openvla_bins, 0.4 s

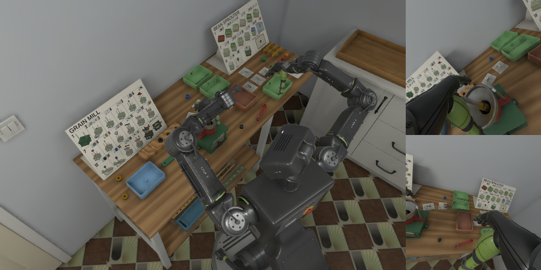R 321 -235 1362, -22 65 73, -39 -74 54, 96, tips 15 -12 123, 21 106 124, 4 106 125, -13 107 122, -28 104 102. L 27 -91 1420, 1 59 81, 74 54 -40, 96, tips 9 18 120, 23 -117 119, 4 -120 123, -10 -40 66, -22 -39 60. Base. Camera 1287, -1 -59 -81

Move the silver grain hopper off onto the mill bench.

128 128 128 128 128 128 255 128 128 128 128 128 128 128 128 128 128 128 128 128 128 128 128 133 135 128 128 128 255 128 128 128 128 128 128 128 128 128 128 128 128 128 128 128 128 128 128
